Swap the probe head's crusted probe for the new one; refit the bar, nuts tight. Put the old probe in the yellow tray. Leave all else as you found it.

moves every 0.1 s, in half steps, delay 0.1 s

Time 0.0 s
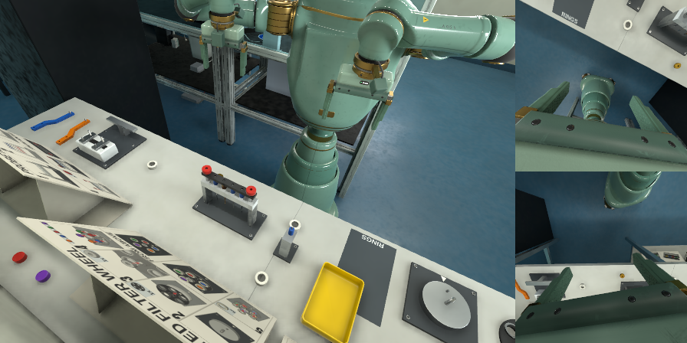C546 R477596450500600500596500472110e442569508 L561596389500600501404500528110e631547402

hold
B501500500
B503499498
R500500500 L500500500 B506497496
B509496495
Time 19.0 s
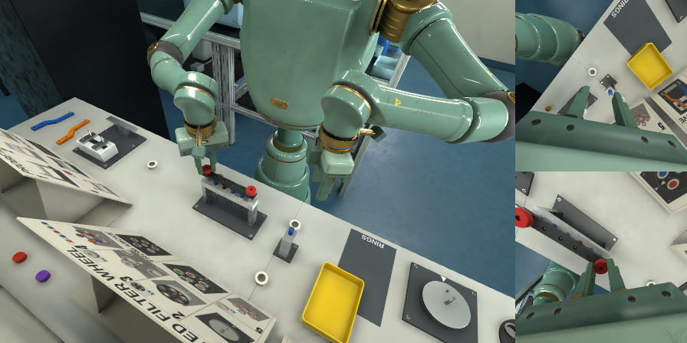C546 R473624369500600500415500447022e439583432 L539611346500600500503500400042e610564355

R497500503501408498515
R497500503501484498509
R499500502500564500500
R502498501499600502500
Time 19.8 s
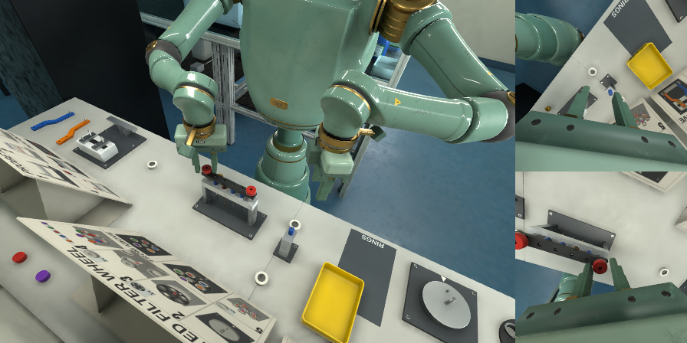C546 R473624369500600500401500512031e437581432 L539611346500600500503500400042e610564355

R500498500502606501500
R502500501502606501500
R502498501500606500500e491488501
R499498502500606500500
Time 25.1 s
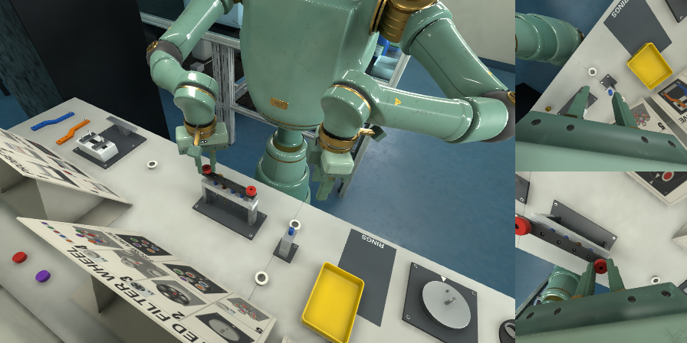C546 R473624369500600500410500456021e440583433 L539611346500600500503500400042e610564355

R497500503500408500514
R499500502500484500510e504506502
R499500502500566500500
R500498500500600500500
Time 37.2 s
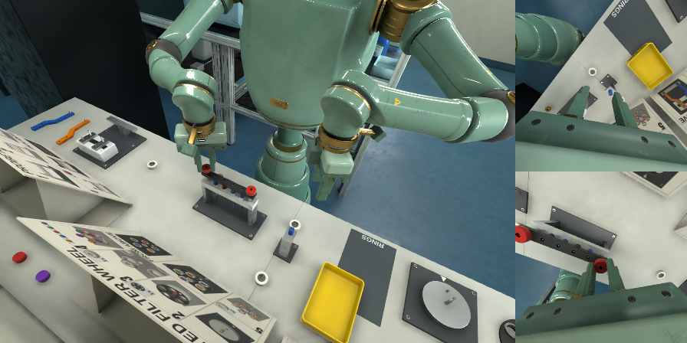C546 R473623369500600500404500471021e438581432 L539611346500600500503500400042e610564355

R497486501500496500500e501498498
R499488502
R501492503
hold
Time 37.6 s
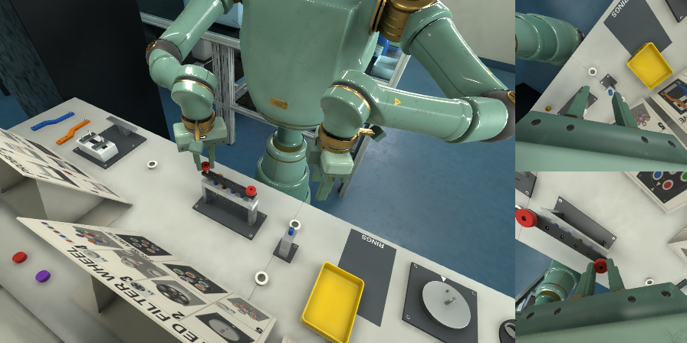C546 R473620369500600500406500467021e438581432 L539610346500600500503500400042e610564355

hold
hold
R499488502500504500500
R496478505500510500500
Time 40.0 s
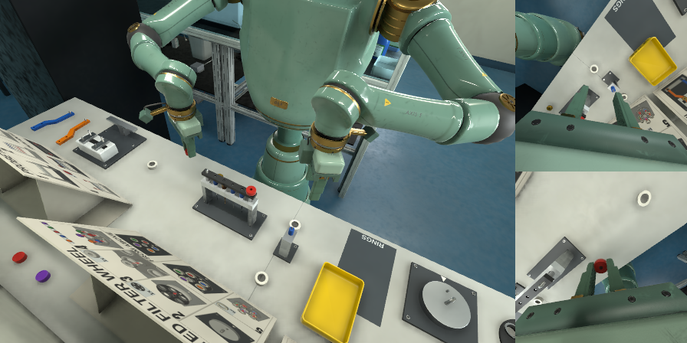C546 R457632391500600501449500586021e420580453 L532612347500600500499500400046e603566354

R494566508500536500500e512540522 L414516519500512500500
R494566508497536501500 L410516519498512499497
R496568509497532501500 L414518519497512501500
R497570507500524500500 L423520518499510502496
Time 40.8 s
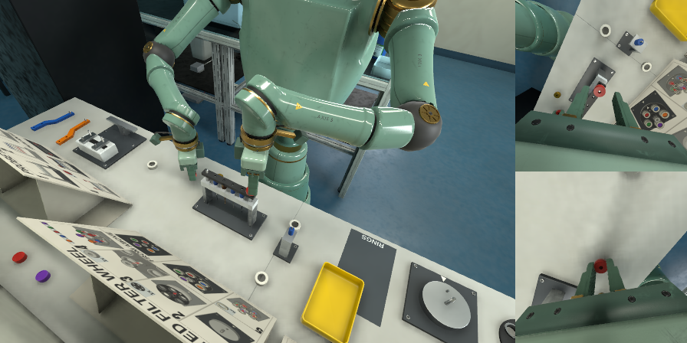C546 R456658393500600500480500598021e426592458 L504619354500600500486500401043e575572355

R500508500 L495502502
L497500501500502500503
hold
L499500497500500500496
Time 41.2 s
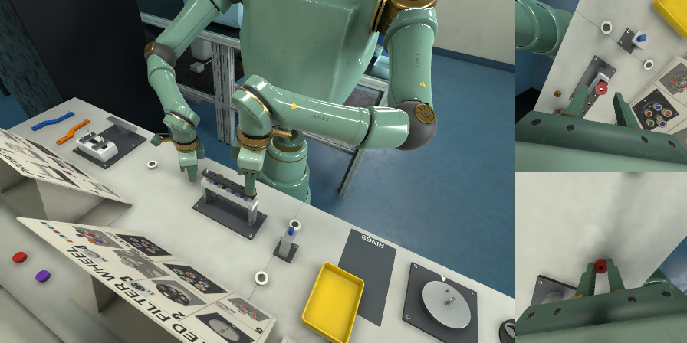C546 R456658393500600500480500598021e426592458 L503619354500600500485500401046e574572355

hold
L500500500
L500500500
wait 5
L499500497
hold
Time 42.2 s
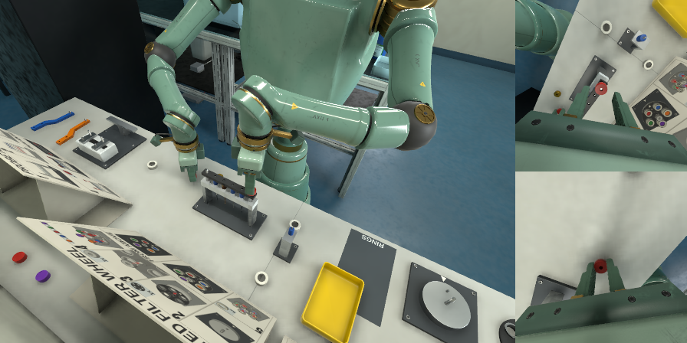C546 R456658393500600500480500598021e426592458 L503619354500600499486499401042e574572355

hold
hold
L498504499500506500500
L499512497500514500497
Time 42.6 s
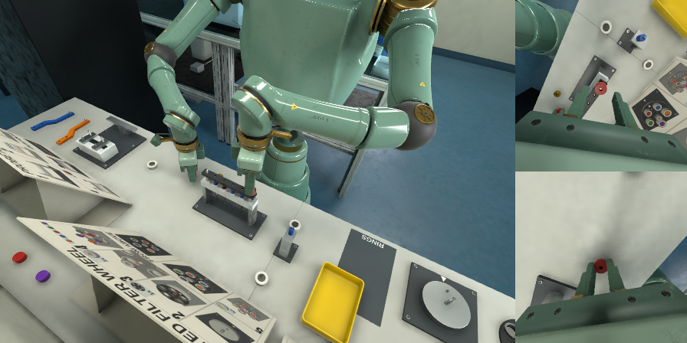C546 R456658392500600500480500598021e426592458 L503620354500600499484499401042e574572355

L501520498500522500507
L501526498500528500496
L499524497500526500500
L500518500500518500500
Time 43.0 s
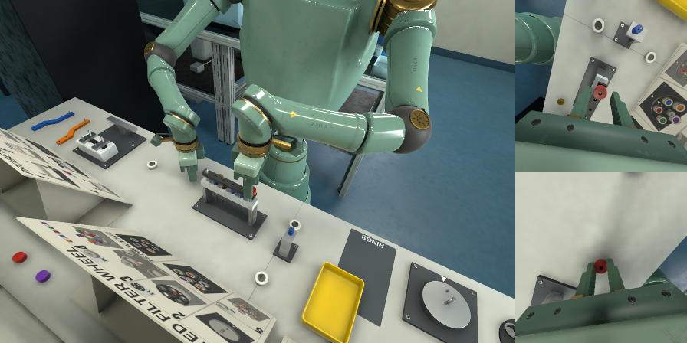C546 R456658392500600500480500598021e426592458 L503625353500600500466500406035e574576357

L500510500500512500500
L500506500500506500500
L498502499500502500500
L498500499500502500503
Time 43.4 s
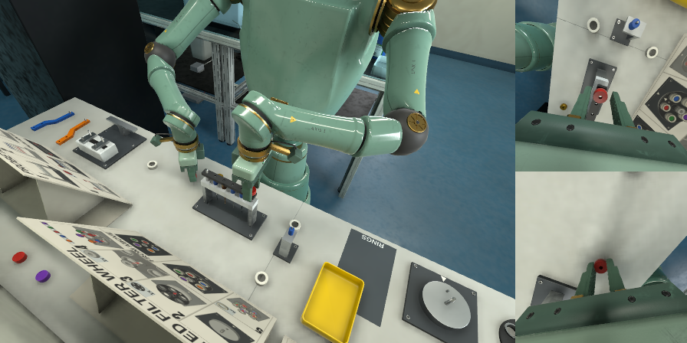C546 R456658392500600500480500598021e426592458 L503626354500600500460500408035e574578358

hold
R500508500500500500517 L500500500500500500462
hold
hold
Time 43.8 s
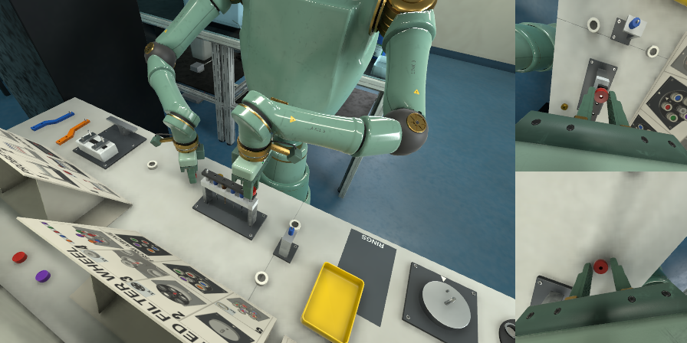C546 R456659393500600500480500598038e427593458 L503626354500600500460500408022e574578358

hold
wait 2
R500480500 L499500497500454500500e500500500
R500458500 L499500497500408500500
R498432499500506500500 L499500497500392500500
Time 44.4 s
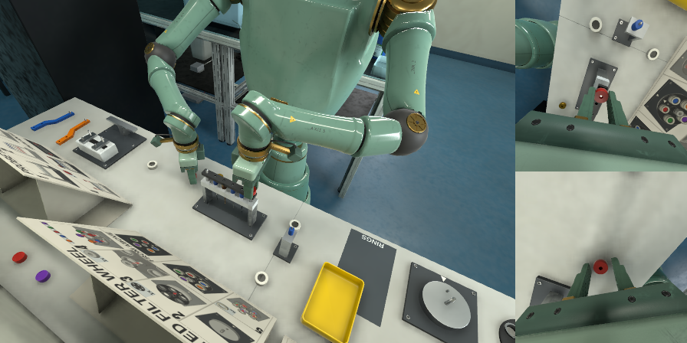C546 R456656393500600500480500598038e425591458 L503626354500600500482500402022e574577357

R496412498500512500500 L499500497500392500500
R494404500500524500500 L499500497501392503500
R491406501502532501500 L499500497501390503500
R488414502503536499500 L500500496500390500500
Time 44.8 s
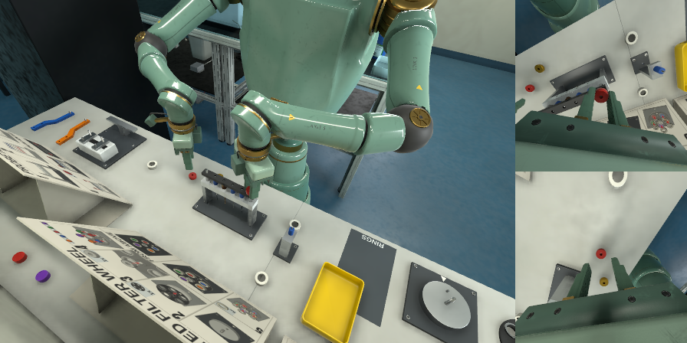C546 R455637393500600499493501600038e419581457 L503626354500600500560500420022e575573356

R487424501503538499505 L500500496500392500500
R484436502503538499500 L499500497502392501500e502490496
R480448502500538500500 L499500497501392503500
R476460505500536500500 L499500497499392502500
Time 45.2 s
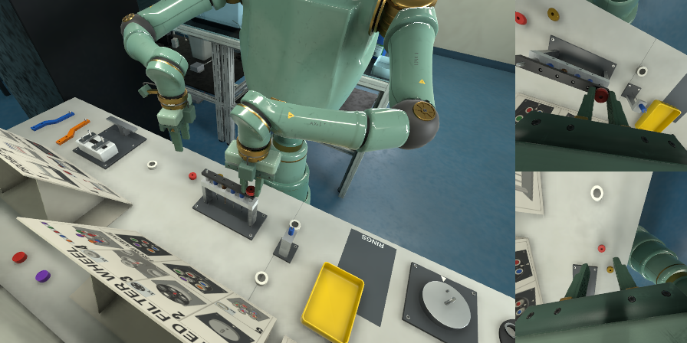C546 R452621394500600499521500598043e414571456 L503626354501600500599499488022e574570354

R475470507502534501500 L499500497499390502500
R479480504502528501500 L499500497499392502500
R485486500501518498500 L499500497499392502500
R491490501501512498503 L499500497499392502500
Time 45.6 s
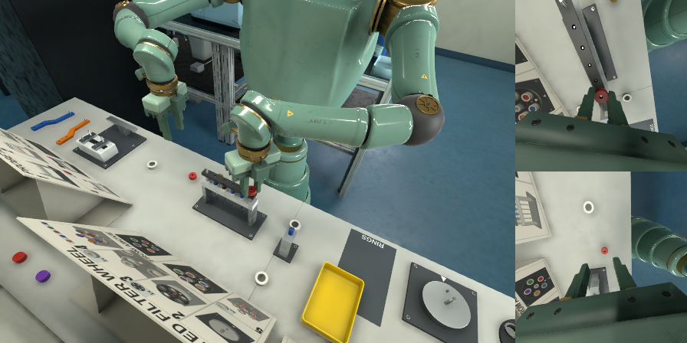C546 R447615395500600500544500590043e411566458 L503626354501600500577499564022e574566353

R495494502500506500500 L499500497499392502500
R497498501500502500496 L501500498499390502500
L501500498499390502500
L501500498499392502500
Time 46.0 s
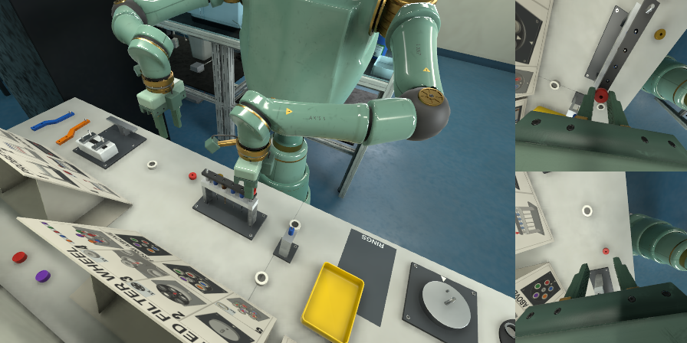C546 R446614395501600500547500588042e411565459 L503626354501600500505500600022e574562352

L501500498499392502500
L501500498499392502500e501490498
L501500498501394503500
L501500498501394503500
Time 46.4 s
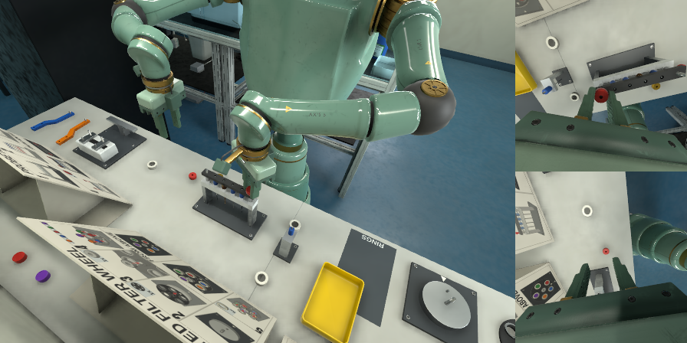C546 R446614395501600500547500588042e411565459 L503626354500600500430500571022e574559351

L501500498500394500500
L501500498500394500500
L501500498501392503500
L501500498501392503500
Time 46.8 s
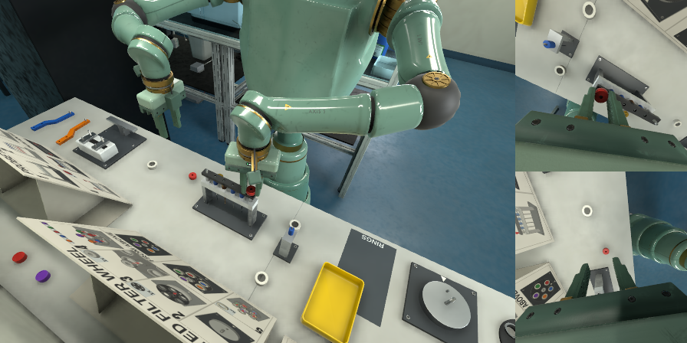C546 R446614395501600500547500588042e411565459 L503626354500600500400500498022e573555351

L501500498499408502514
L501500498500486500509
L500498500500564500500
L499498502500600500500
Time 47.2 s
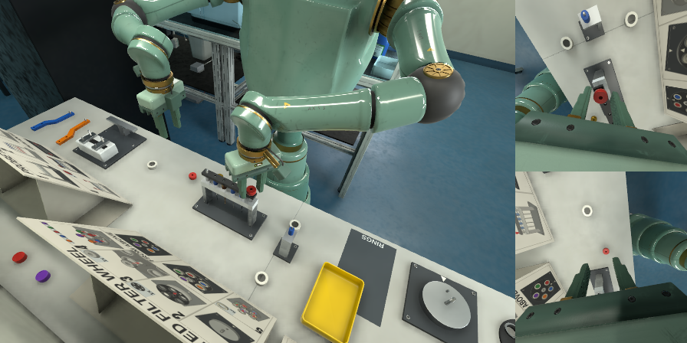C546 R446614395501600500547500588042e411565459 L503626353500600500406500465031e573554351

L499500502500606500500
L500500500500608500500
L502500501498608499500
L500498500498606499500
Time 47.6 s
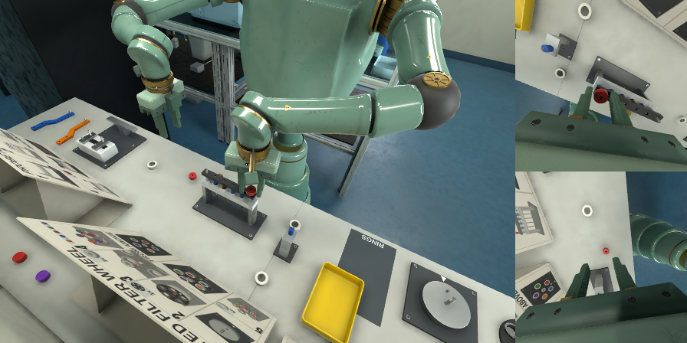C546 R446614395501600500547500588042e411565459 L503626353500600501410500544031e574558351

L500500500500606500500
L500500500500606500500
L502500501498606499500
L502498501498606499500
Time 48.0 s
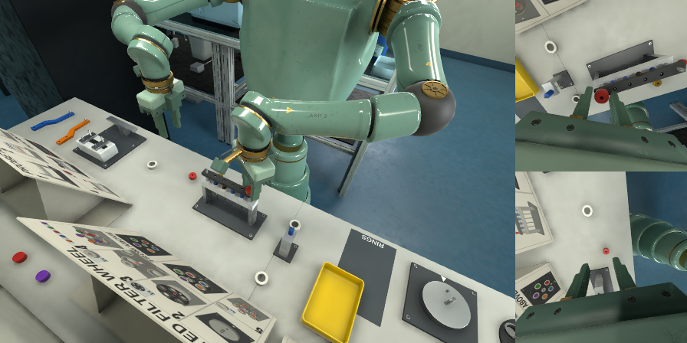C546 R446614395501600500547500588042e411565459 L503626353500600500470500595031e574561352

L499500502498608499500
L500500500500606500500e502522505
L502500501500606500500
L500498500498606499500
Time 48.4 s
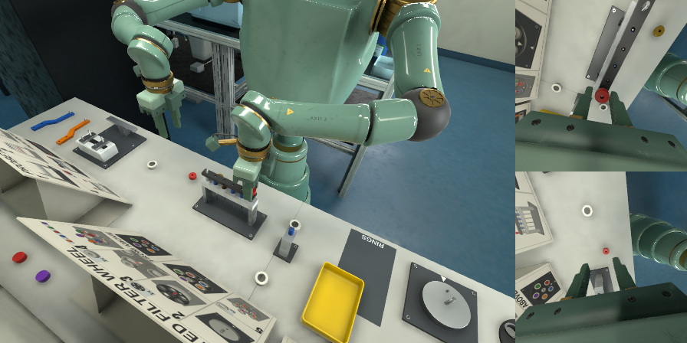C546 R446614395501600500547500588042e411565459 L503626353500600501549499587031e575566353

L500498500498606499500
L500500500498608499500
L501500503498606499500
L499500502498606499500
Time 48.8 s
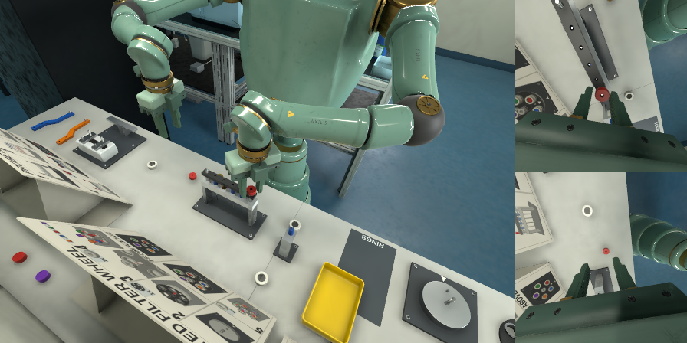C546 R446614395501600500547500588042e411565459 L503626353500600500597500523031e575569354

L500500500500606500500
L500500500500606500500e501522509
L502498501498606499500
L501500503498606499500
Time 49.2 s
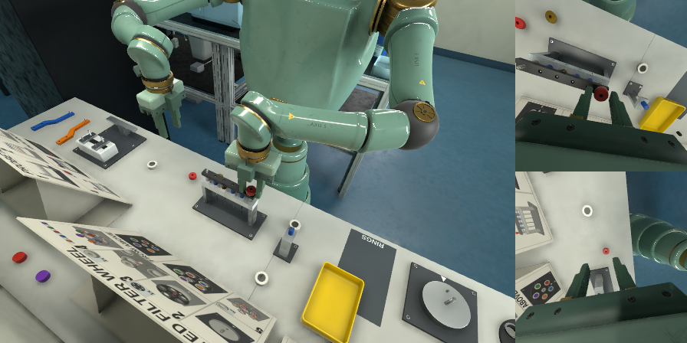C546 R446614395501600500547500588042e411565459 L503626353500600500584500445031e575573356

L499500502498608499500
L500498500500606500500
L500498500500606500500
L502500501498608499500
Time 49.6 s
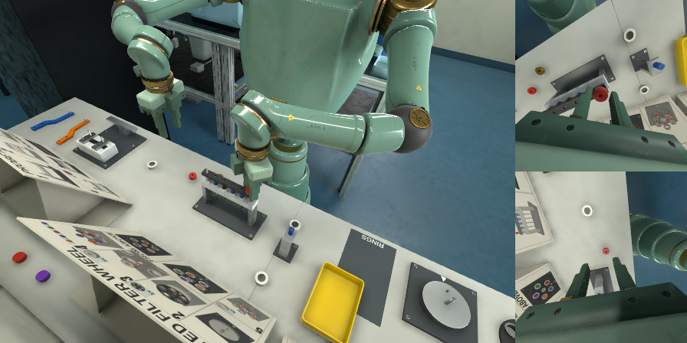C546 R446614395501600500547500588042e411565459 L503626353500600500518500402031e574576357

L502500501498600499500e498520510
L500500500500560500500
L499500502500520500500
hold
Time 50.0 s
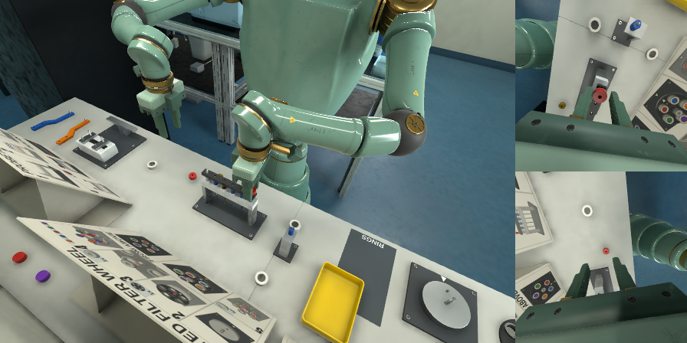C546 R446614395501600500547500588042e411565459 L503626353500600500460500408031e574578358

L500498500500500500500
hold
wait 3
L501500503
L503500503
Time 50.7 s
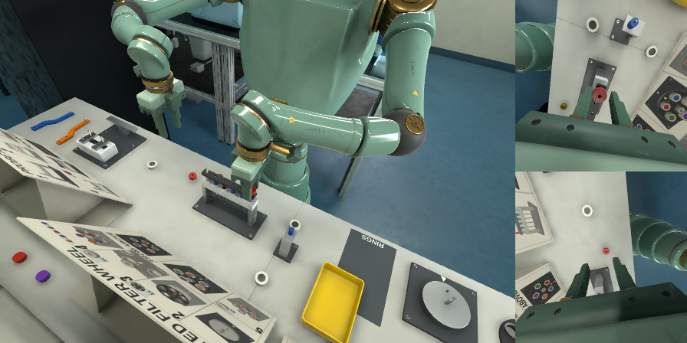C546 R446614395501600500547500588042e411565459 L502626353500600500460500408031e574578358

hold
hold
hold
L499498502500454500469
L499498502500410500500
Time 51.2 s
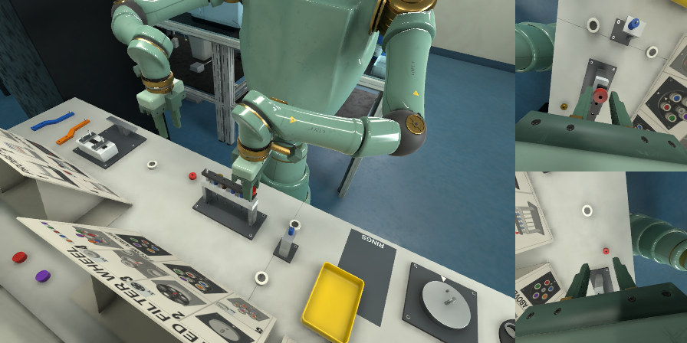C546 R446614395501600500547500588042e411565459 L503626354500600500465500406031e574578358

L500498500502396501500
L501498498501394503500
L501498498499392502500
L501498498500392500500
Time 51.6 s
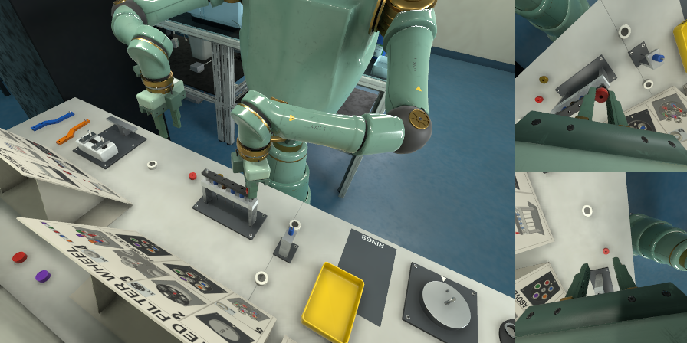C546 R446614395501600500547500588042e411565459 L503626354500600500542500409021e575574356

L501498498500394500500
L501498498500394500500
L500498500502392501500e502490496
L500498500502394501500
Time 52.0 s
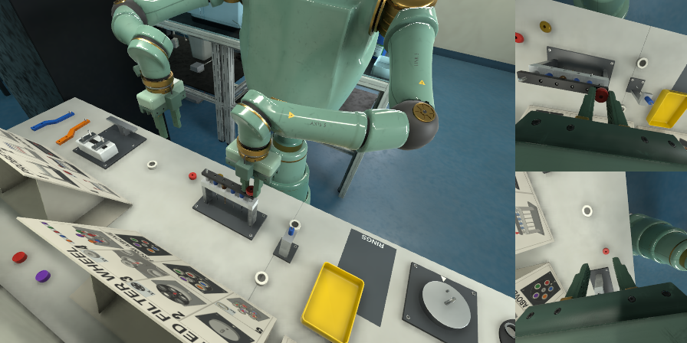C546 R446614395501600500547500588042e411565459 L503626354500600500595500469021e575571355

L500498500501394503500
L500498500499392502500
L500498500500392500500
L500498500502394501500
